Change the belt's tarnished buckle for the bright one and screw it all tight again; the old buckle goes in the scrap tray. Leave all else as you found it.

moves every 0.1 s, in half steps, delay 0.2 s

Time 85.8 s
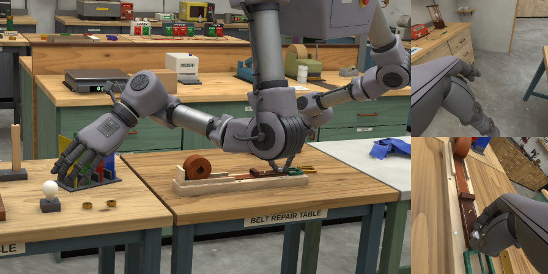C516 R572660752500600501401500517016t515531624i522562626m505562625r488543556l472540551e638566695 L438612581456587521544500590096t515512623i526395624m505394625r484394622l460398603e541582554

R500498502496390501500t499512497m500496499
R500498502496388499500
R500498502498386500500
R497498504498386500500
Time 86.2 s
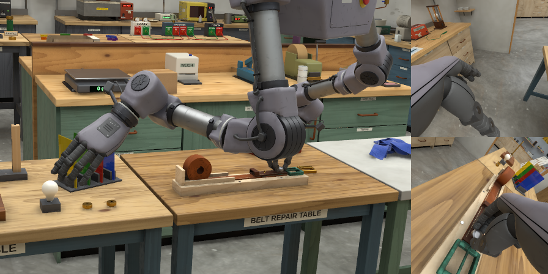C516 R572660753500600501423500437017t515531624i522562626m505562625r488543556l472540551e620568710 L438612581456587521544500590096t515512623i526395624m505394625r484394622l460398603e541582554

R497500504498386498500
R496498501498386498500
R496498501500386498500
R496498501500398498500
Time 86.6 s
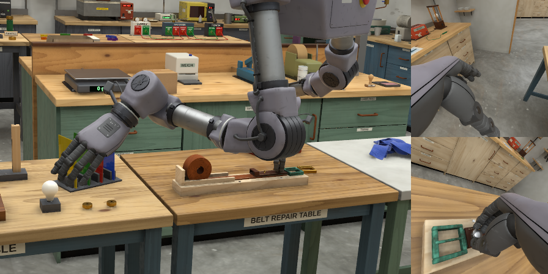C516 R572660753499600500483500402016t514531624i522562626m505563625r488543556l472540551e602572713 L438612581456587521544500590096t515512623i526395624m505394625r484394622l460398603e541582554

R494498501501414496500
R494498499500442498500t502511497i499491497m500494498
R496500499500472498500
hold
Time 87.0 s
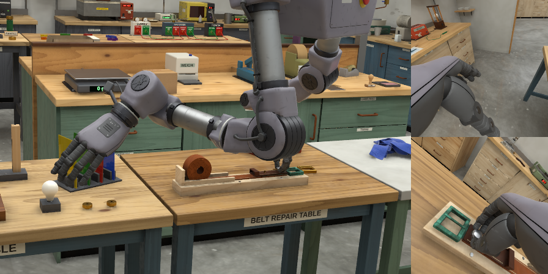C516 R572660753499600500548500412016t514531624i522562626m505563625r488543556l472540551e587575710 L438612581456587521544500590096t515512623i526395624m505394625r484394622l460398603e541582554

hold
Ri499492497m500495498
R500498502t500505499i500496499m500498499
R500496502t500499500i500500501m500500501
R500494502i500501500m500501500
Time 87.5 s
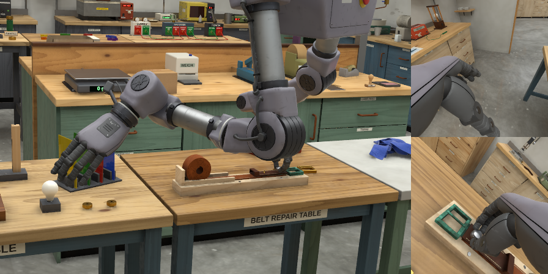C516 R572660753500600500554500416016t515531624i522562626m505563625r488543556l472540551e586576708 L438612581456587521544500590096t515512623i526395624m505394625r484394622l460398603e541582554

R500494500500506500500t500499500
R500492500500528500500t500499500i500500499m500500499
R502488500500554500500t500498500i500501500m500501500
R502490500500584500500t500495500i501505500m500505500r500500501l500500501
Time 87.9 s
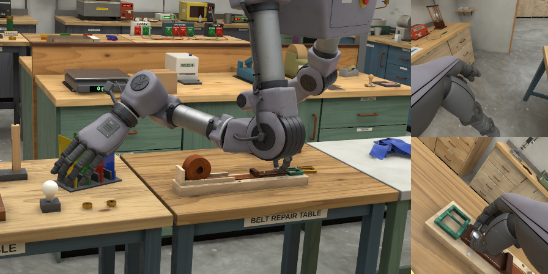C516 R572658753500600500547500412020t515529624i522564626m505564626r488543556l472540551e587576709 L438612581456587521544500590096t515512623i526395624m505394625r484394622l460398603e541582554

R502494500498604500500t500495500i501506500m500505500r500499505l500499504
R502496498498612502500r500497506l500499504
R502498498500614502500r500498507l500499505
R503500496500616502500r500499505l500499504
